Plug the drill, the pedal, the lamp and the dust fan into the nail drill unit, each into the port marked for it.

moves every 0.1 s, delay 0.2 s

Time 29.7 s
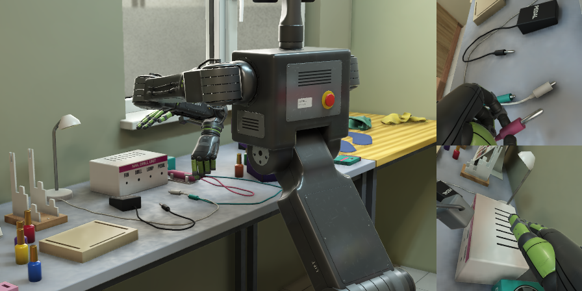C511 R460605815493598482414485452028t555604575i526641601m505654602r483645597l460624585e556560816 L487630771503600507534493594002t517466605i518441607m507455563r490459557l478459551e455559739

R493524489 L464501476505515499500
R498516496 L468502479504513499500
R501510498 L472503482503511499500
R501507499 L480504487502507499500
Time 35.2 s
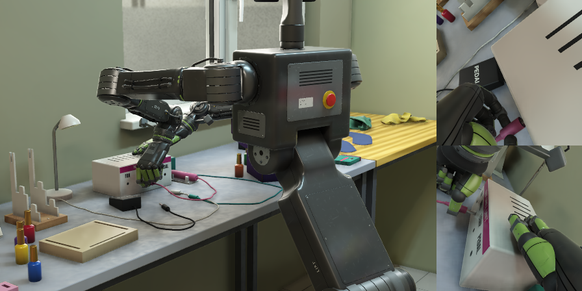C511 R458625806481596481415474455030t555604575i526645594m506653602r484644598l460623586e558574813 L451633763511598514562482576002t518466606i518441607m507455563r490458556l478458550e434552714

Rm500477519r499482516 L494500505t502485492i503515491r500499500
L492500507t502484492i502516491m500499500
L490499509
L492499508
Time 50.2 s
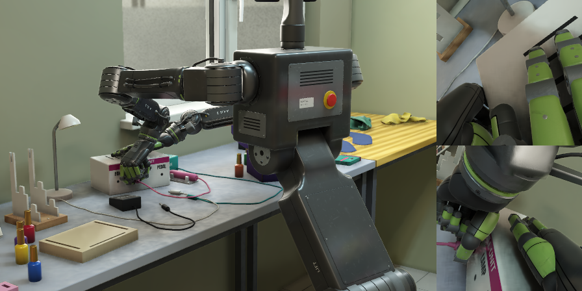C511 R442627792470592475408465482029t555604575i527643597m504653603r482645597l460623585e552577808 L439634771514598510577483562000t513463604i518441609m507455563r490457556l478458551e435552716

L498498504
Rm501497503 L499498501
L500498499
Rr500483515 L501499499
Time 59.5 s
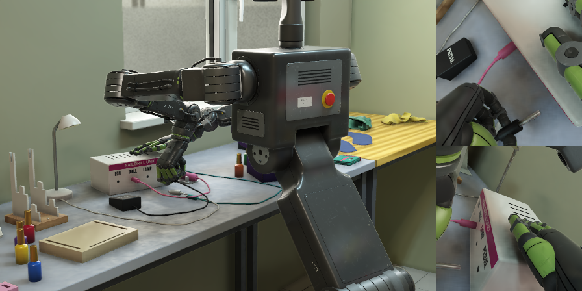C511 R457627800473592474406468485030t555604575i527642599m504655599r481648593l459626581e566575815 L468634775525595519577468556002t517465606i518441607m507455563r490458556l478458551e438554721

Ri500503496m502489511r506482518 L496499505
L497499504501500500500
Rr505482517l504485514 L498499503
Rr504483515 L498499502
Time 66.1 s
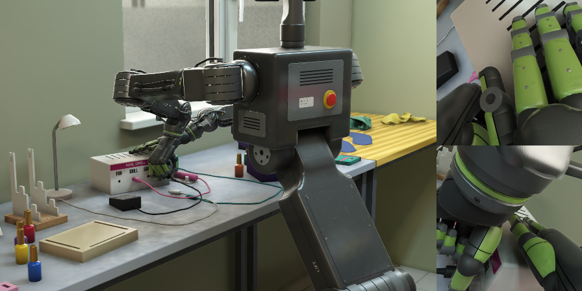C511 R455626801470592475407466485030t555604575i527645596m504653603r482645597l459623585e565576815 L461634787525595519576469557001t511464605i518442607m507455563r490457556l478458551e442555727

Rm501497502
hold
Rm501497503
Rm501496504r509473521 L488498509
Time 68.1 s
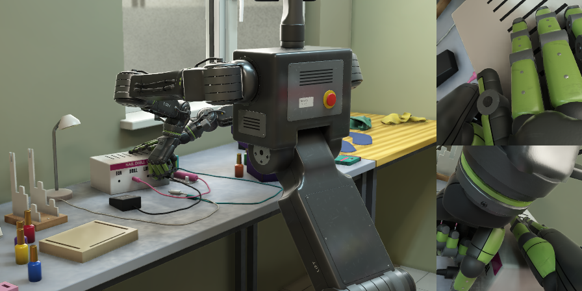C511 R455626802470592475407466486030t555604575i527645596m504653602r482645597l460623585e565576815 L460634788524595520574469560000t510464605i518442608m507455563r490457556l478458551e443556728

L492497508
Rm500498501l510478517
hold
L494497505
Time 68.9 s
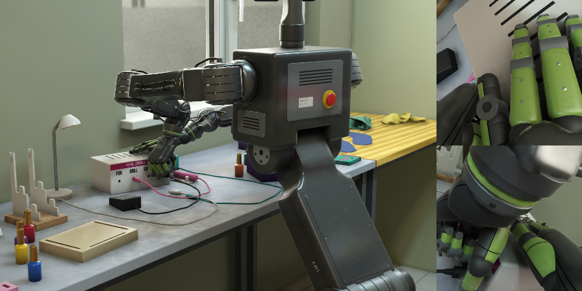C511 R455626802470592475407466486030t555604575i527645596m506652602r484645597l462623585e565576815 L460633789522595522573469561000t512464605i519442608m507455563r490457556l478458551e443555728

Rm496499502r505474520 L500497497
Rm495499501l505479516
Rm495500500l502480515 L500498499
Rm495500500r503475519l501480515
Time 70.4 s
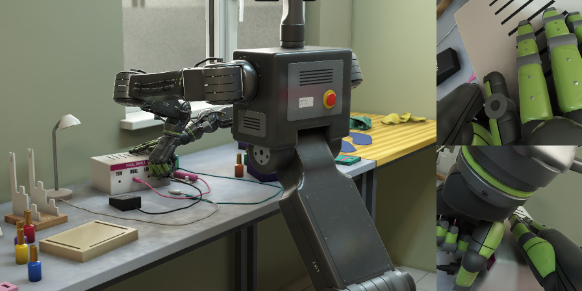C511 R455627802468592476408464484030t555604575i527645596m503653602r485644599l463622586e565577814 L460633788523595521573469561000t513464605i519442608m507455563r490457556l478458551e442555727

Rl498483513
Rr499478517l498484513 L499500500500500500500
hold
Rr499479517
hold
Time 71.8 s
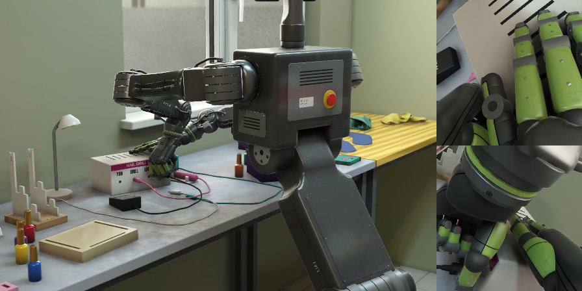C511 R455627801469592476408464482030t555604575i527645596m504654602r482645598l459622586e565577814 L460633788523595522573468561001t513464605i519442608m507455563r490457556l478458551e442555727

R505498500l500486511 L499495498499501500500
R505490501r501482514l500487509 L499487495498501500500
R503483505498499492500r501487510l500491507 L501480489497499500500t502500500i500499500m500501503r500502502l500501502
R501477511500497493500r501491506l500494504 L506478481496495502500t503500500m500501505r500502503l500502504
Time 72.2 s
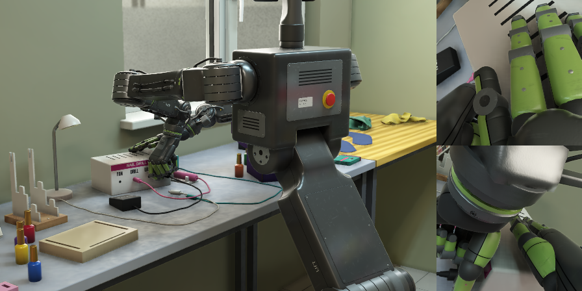C511 R456623801474593474407469481030t555604575i527645596m504653602r481639604l459616592e564573816 L460633787523595522573468561006t512468605i518438608m507455563r490457556l478458551e442555726

R497476517501496495500l501504497 L510479478495492504500m500500506r500503504l500501503
R494479521502496496500r500510492l502511491 L512483478493489505500t503500501m500500506r500501506l501502503
R493486520502496497500r500517486l501512491 L513487478492487505500m500500505l501502503e505492507
R494491516502497498500r500515487l500509492 L514490478491487505500t502500501m500500504r500500504l501501503e507487510
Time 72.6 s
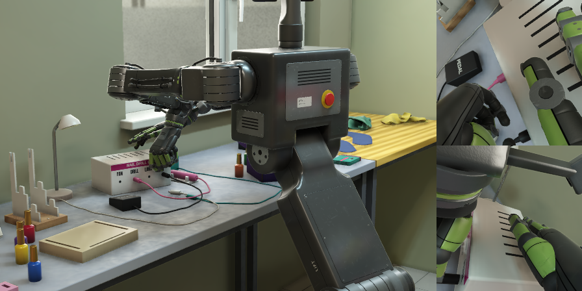C511 R455614807483595474406477477030t555604575i527645596m504653602r482627613l460610597e558565816 L463623780517597517568475569007t515469605i518437608m507456569r490460560l478460554e440549725

R497496509r500508492l500506494e490496495 L515494478491487506500l501501502e510487512
Rl500503496e495500498 L516500478492487506500r500500502l501500502e510491513
L514508482492488505500e510499511
L509514488493489504500m499500501
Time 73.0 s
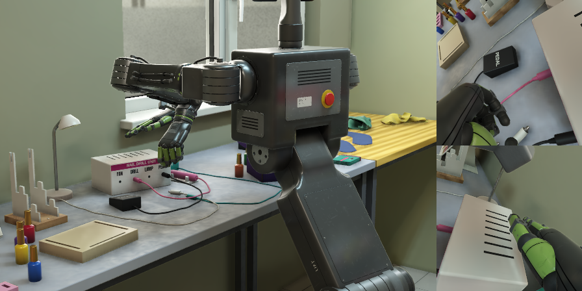C511 R453611813487596475406480473030t555604575i527645596m504653602r482644599l460621587e553563814 L467620771508599509556488582007t517469607i518437608m507456573r490460564l479461557e443545728

L505517493496493503500l500499501
L502516497498497501500
L501510499
R501498499
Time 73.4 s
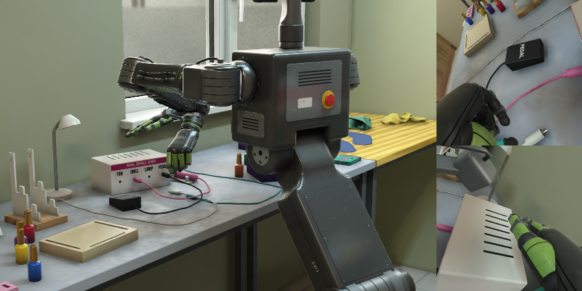C511 R453611813487596475406480473030t555604575i527645596m504653602r482644598l460623585e553564814 L472626765501600500543500590007t517469607i518437608m506456574r490460566l479461559e447547733

hold
hold
L500500499t500501500i500499500
L500507499t500502500
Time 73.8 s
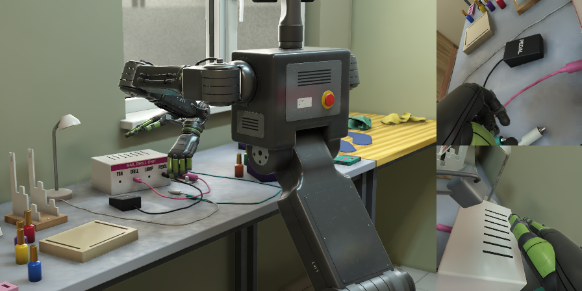C511 R453611813487596475406480473030t555604575i527645596m504653602r482644598l460623585e553564814 L472628765501600499543500590007t517469607i518437608m506456574r490460566l479461559e447549733

L501514498501499500500
L501519498501498501500
L501521499501498501500
L501519499
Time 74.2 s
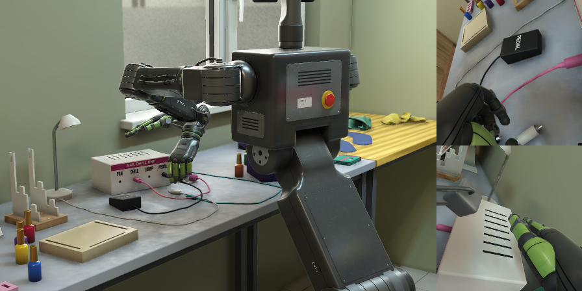C511 R453611814487596475406480473030t555604575i527645596m504653602r482644598l460623585e553564814 L472633765501600500542500591009t517470607i518436608m506456574r490460566l479461559e447551733

L501516499
L500512499
L500508499
L501503499
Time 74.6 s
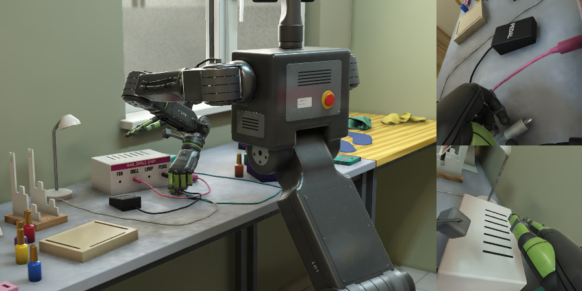C511 R453611813487596475406480473030t555604575i527645596m504653602r482644598l460623585e553564814 L472641765500600500541500591009t518471607i518436608m506456574r490460566l479461559e449556734

Li499499501
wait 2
Lt499495500i500504501
Lt500495500
L501500498i501504501
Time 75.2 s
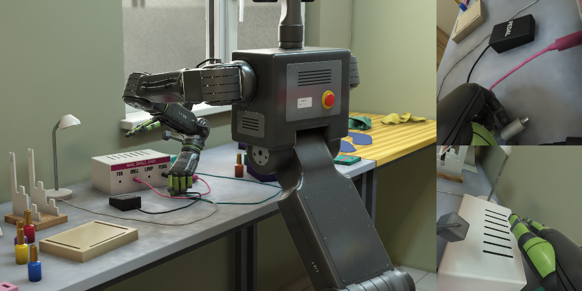C511 R453611813487596475406480473030t555604575i527645596m504653602r482644598l460623585e553564814 L471642765500600501541499591009t518471606i518436607m506456574r490460566l479461559e449557734

Li501505500
L501500499t499500500i500503500
Lt499499499i500503499m500500499
Lt500495497i501506497m500500497r500500497l500500498
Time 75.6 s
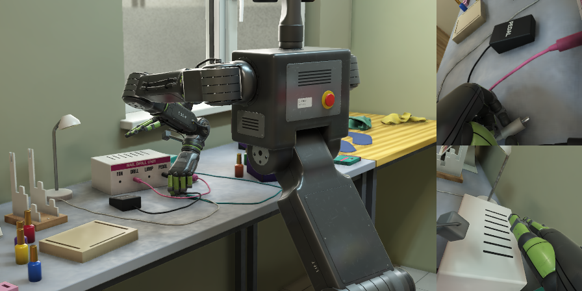C511 R453611813487596475406480473030t555604575i527645596m504653602r482644598l460623585e553564814 L471642765500600501540499591004t518467607i519440608m506456574r490460566l479461559e449557734

R501499499 Lt500492496i501508496
Lm500500497r500500497l501500497
Li501507497m500500497r500500497
Lm500500497l501499498
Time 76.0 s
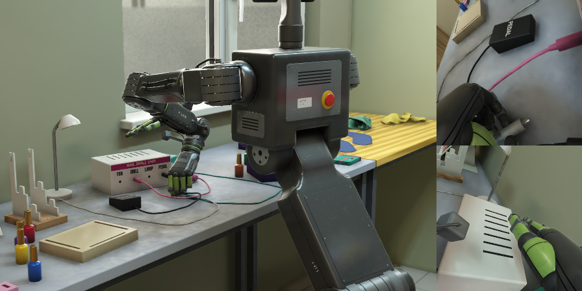C511 R453611813487596475406480473030t555604575i527645596m504653602r482644598l460623585e553564814 L471642765500600501541499591002t518467606i518442607m506456572r490460564l479461558e449557734

L501499499t500493497m500500497r500500497l500500498
Lm500500497l500500498
L501496499t500492497i501508497m500500497r500499497l500500498
L501490499500501500500
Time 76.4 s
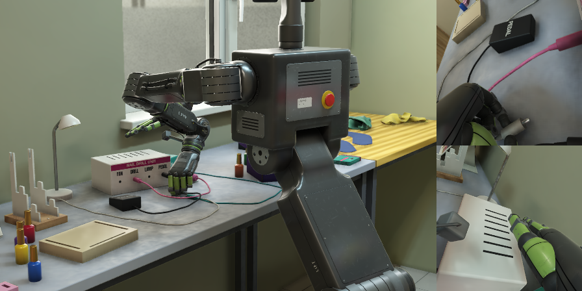C511 R453611813487596475406480473030t555604575i527645596m504653602r482644598l460623585e553564814 L472642765500600501541499591002t518466606i518442607m506456568r490460561l479460555e449557734

L499484499501505500500m500500497r500499498l500499498
L498480498501510499500
R501499495 L497479497501514499500
R501500489500499500500 L496478496502516499500m500499499r500499499l500499499
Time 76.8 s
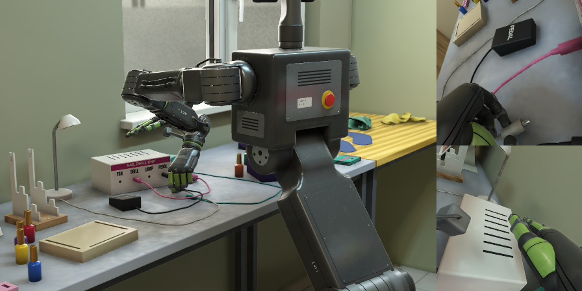C511 R453611814487596475406480473030t555604575i527645596m504653602r482644598l460623585e553564814 L472637765501600501545499589002t517466606i518442608m506456564r490459558l478460552e448553733

R502502482 L492482493502517498500
R502506474500499500500 L486490490502517498500
R502510474 L485499489501515499500r499499499
R501513481499499500500 L489506491501513499500
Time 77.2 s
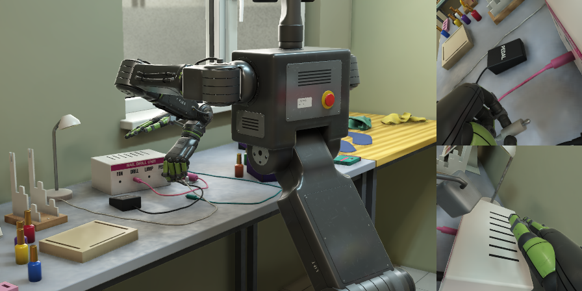C511 R453612809487596475406480472030t555604575i527645596m504653602r482644598l460623585e555564815 L470630763503600503563495577002t517466606i518442608m506455563r490458557l478459551e444547730

R501513491 L493509495501510499500
R501511496 L497509497501507500500
R501508499 L500506499
R502507499 L500502499500501500500
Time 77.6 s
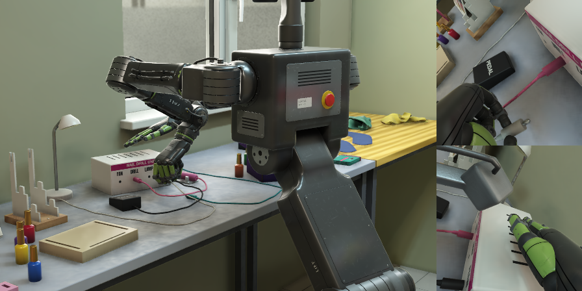C511 R453617801487596474406480471030t555604575i527645596m504653602r482644598l460623585e556567814 L464632760506600504578493563002t517466606i518442608m506455563r490458556l478458551e440545725

R502507499
R502507498
R502507497
R503508496
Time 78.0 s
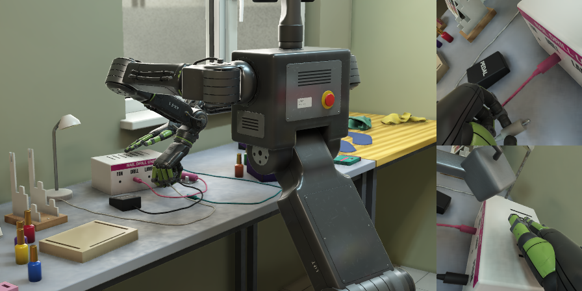C511 R454621801487596474406480471030t555604575i527645596m504653602r482644598l460623585e555569813 L464633759506600504580492560002t517466606i518442608m506455563r489458556l478458551e440546724

R505509495
R506512493
R506514492
R507516491m501497504l500499502
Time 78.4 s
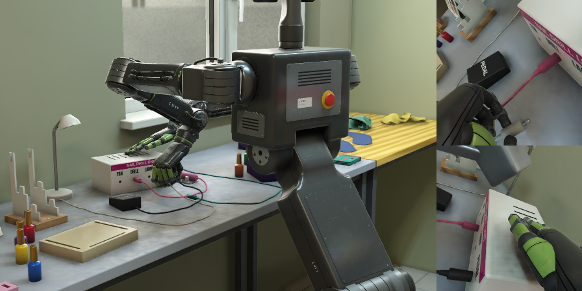C511 R454624800486596474407478472031t555604575i527645596m504655600r482647594l460623584e557571813 L464633759506600504580493560002t517466606i518442608m506455563r489458556l478458551e440546724

R508518490l500499502
R508519490m502494507r503493510l501497504
R507518490i500499500m503492510r504491512l502495506
R507516491i500498502r504491512l502495508
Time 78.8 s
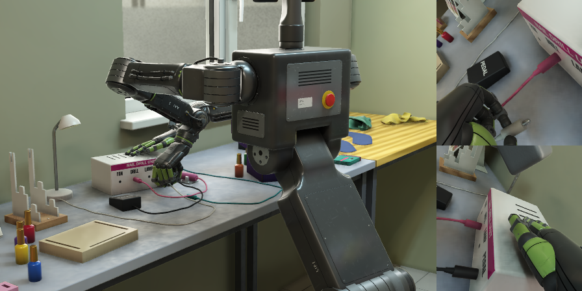C511 R455626799482595475407475473033t555604575i527645595m502659595r480651589l458628579e559573814 L464633760506600504580493560002t517466606i518442608m506455563r489458556l478458551e440546724

Rm504491510r505490513
Rm504490511r505490513l503494509
Ri501499501r505490513l504490512
Ri501498501m504488514r505489514l504490512 L499499502
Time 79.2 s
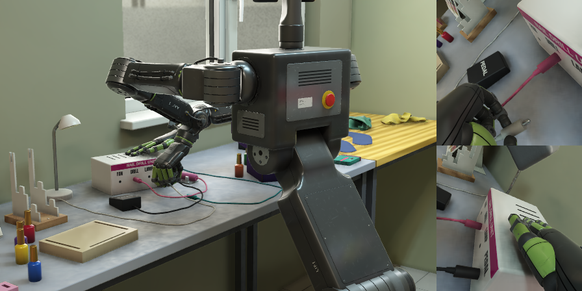C511 R455627799479595475407473474033t555604575i526645596m502659595r480651589l458628579e560574814 L464633760506600504580493560002t517466606i518442608m506455563r489458556l478458551e440546724

Rm505487514r506487515l504489512 L495499507500499500500
Ri500499499m505488514r506487515 L491499512
Ri500500498m505490511r506486515l503490511 L489499514501499500500
Ri500501497m504489512r506486515 L489499515501499501500
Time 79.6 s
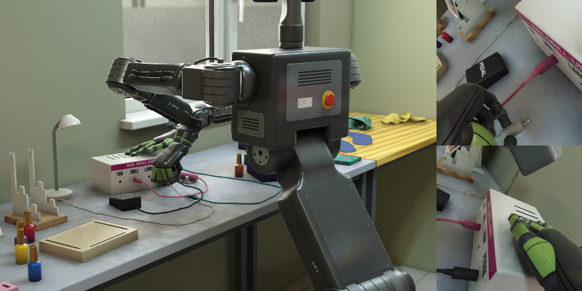C511 R454626799479594475407472475030t555604575i527642598m504656598r481649592l459625582e560574814 L462633762506600504579493561002t517466606i518442608m506455563r489458556l478458551e440546725

Ri500502496m504488513r506485515l503490510 L489499516
Ri500503495m505487513r506484515l503489511 L489499516500499500500
Ri500504493m505487513r506483516 L490499514501498500500
Rm505487513r506483516 L493499511
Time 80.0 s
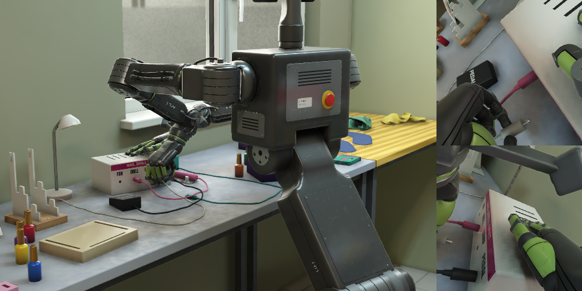C511 R454626799478594475407472475030t555604575i527642599m504655599r481648594l460624583e560574814 L458634768505600505578493562002t517466606i518442608m506455563r489458556l478458551e441547726

Ri500502497m504487513l503490511 L495499508
R511520490500495490500i500502498l504489511 L496499506
Rm505486513r506483516 L496499505
Rm505486514 L497499504
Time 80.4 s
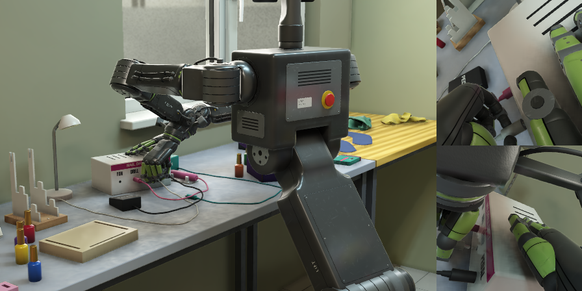C511 R454626799478594475407472475031t555604575i527644597m504654601r482647594l460624584e560574814 L454634773505600505577492563002t517466606i518442608m506455563r489458556l478458551e442547728

L498499502
Rr507482516 L499499501
hold
Rr507482517
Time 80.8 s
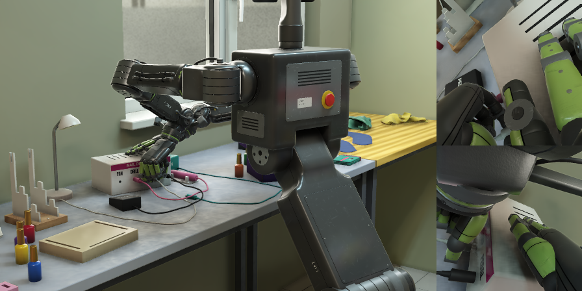C511 R454625799478594475408472474031t555604575i527645595m504654601r482646595l460623585e560574814 L452634775505600506577492563002t517466606i518442608m506455563r489458556l478458551e443548728

Rr507482517
Rr507481517
Rr507481517 L500498501t502486493i503513492m500500501r500500501
Rm505487512r507480517l503490510 L498498503t503480488i504519487
Rr507480518 L497498505t504479487i505520486
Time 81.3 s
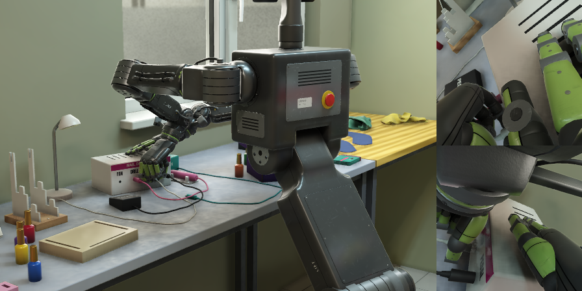C511 R454625799478594475408472474031t555604575i527645595m504654602r482646596l460623585e560574814 L452634775505600506577492563002t517466606i518442608m506455563r490458556l478458551e443548729

L496499506r500499499
Rm505487512 L496498506t505480489m500500499
L497498506t505481489
Rr507480518 L496498507
